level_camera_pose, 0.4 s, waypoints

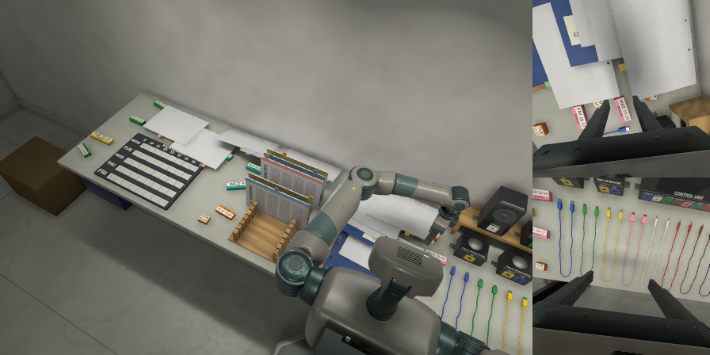R 959 1123 317, 0 100 0, 88 0 -47, 128. L 684 1273 742, -1 100 0, 60 1 80, 54. Base. Camera 1387, 1 77 63, 100 -2 0
R740781329500600500588500453128 L671818436499600500560501580054 B500500500

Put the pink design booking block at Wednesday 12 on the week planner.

L682829428500600500544501590054
